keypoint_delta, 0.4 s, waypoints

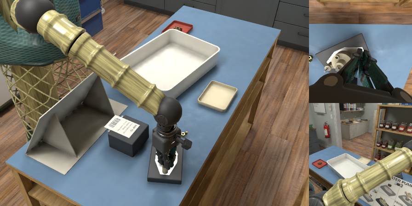R 42 900 716, 1 100 0, -72 1 -69, 3. Base. Camera 989, 0 67 75, 100 0 0

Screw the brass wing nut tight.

R500499501500500489497500515 B500500500
